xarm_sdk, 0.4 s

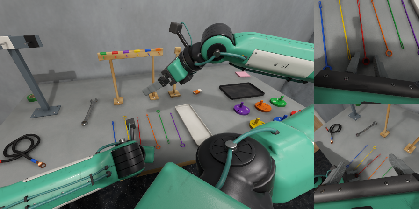R 350 -429 261, 74 13 -66, 17 -99 0, 110. L 350 -333 16, 33 -59 -74, -87 -50 0, 35. Camera 101 -75 497, 45 -66 -60, -82 -57 0
right.set_servo_cartesian([350.3, -429.3, 260.5, -179.7, -48.9, 9.7])
right.set_gripper_position(850)
left.set_servo_cartesian([350.1, -332.8, 15.6, 179.7, -42.3, -60.1])
left.set_gripper_position(267)

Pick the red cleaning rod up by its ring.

right.set_servo_cartesian([350.6, -429.2, 260.7, -179.8, -48.9, 9.7])
left.set_servo_cartesian([348.1, -331.1, 14.7, 179.6, -41.7, -60.0])
left.set_gripper_position(0)
